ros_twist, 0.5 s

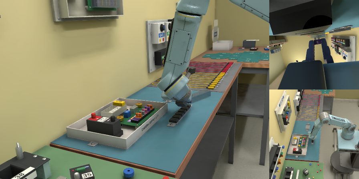R 491 -31 34, -1 -83 -56, 100 0 -3, 17. Base. Camera 230 855 342, 47 -84 -27, -88 -47 -6

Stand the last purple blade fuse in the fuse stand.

twist: {linear: {x: 0.000, y: 0.000, z: -0.016}, angular: {x: 0.00, y: 0.00, z: -0.01}}
gripper: {position: 0.000}
cmd_vel: {linear: {x: 0.000, y: 0.000}, angular: {z: 0.000}}
